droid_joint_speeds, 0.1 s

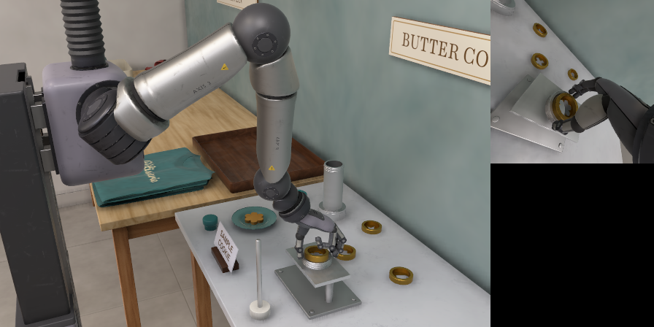R joints 129 19 1 128 14 39 -21, 431 -202 892, 0 0 -100, 98 -21 0, 59, tips 12 4 104, 20 74 105, 5 75 105, -8 34 55. Torso joints 837. Base. Camera -6 -982 1488, 31 86 -40, 93 -36 -3

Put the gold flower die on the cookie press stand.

[0.09, -0.03, -0.01, 0.03, 0.04, -0.05, -0.01, 0.28, 0.000, 0.000, 0.000, 0.000, 0.000, 0.000, 0.000, 0.000, 0.000, 0.000, 0.000, 0.000, 0.000, 0.000, 0.000, 0.00]
